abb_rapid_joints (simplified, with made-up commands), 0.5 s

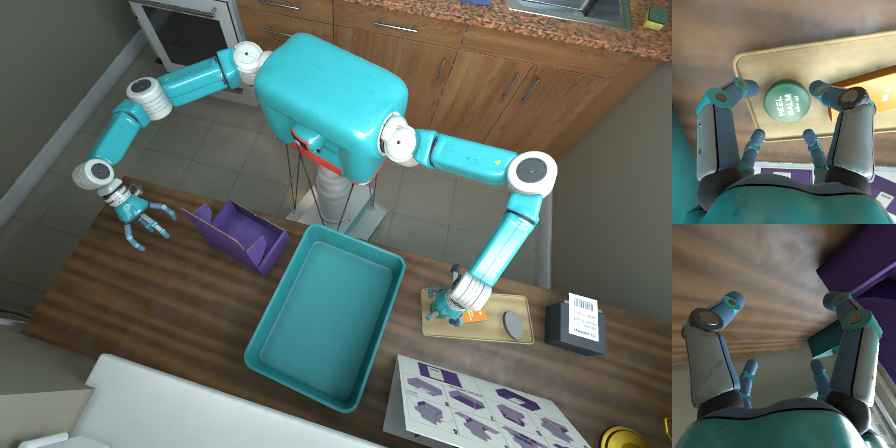R joints 81 51 -60 62 115 -76 -68, 618 -196 120, 7 59 -81, -9 81 58, 106, tips 0 -59 123, 59 0 124, 0 60 123, -60 0 123. L joints 60 116 -78 105 107 -64 -21, 322 596 42, 0 0 -100, -93 38 0, 73, tips 0 43 123, 43 0 123, 0 -44 124, -43 0 123. Torso joints 303. Base. Camera 635 435 991, -35 -23 -91, -56 83 1
T_ROB_R: MoveAbsJ [81.3,50.5,-59.8,62.5,114.7,-75.8,-68.4], v10, fine, tool0;
T_ROB_R: g_MoveTo 105.6;
T_ROB_R: Set_thumb [0.0,-59.5,123.2];
T_ROB_R: Set_index [58.9,0.0,123.5];
T_ROB_R: Set_middle [0.0,59.5,123.1];
T_ROB_R: Set_ring [-59.5,0.0,123.2];
T_ROB_L: MoveAbsJ [59.7,115.5,-78.4,105.2,107.3,-64.2,-20.9], v10, fine, tool0;
T_ROB_L: g_MoveTo 73.4;
T_ROB_L: Set_thumb [0.0,43.3,123.3];
T_ROB_L: Set_index [43.1,0.0,123.5];
T_ROB_L: Set_middle [0.0,-43.5,123.6];
T_ROB_L: Set_ring [-43.3,0.0,123.4];
Set_torso [303.1];
Set_base [0.0,0.0,0.0];

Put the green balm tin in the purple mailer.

T_ROB_R: MoveAbsJ [81.3,50.6,-59.8,62.5,114.7,-75.7,-68.3], v10, fine, tool0;
T_ROB_R: Set_thumb [0.0,-59.6,123.2];
T_ROB_R: Set_index [59.3,0.0,123.5];
T_ROB_R: Set_middle [0.0,59.3,123.0];
T_ROB_R: Set_ring [-59.9,0.0,123.1];
T_ROB_L: MoveAbsJ [57.8,113.7,-79.8,104.5,106.3,-60.9,-19.7], v50, fine, tool0;
T_ROB_L: g_MoveTo 67.6;
T_ROB_L: Set_thumb [0.0,38.2,123.3];
T_ROB_L: Set_index [38.1,0.0,123.5];
T_ROB_L: Set_middle [0.0,-38.5,123.6];
T_ROB_L: Set_ring [-38.3,0.0,123.4];
Set_base [0.1,0.0,0.0];
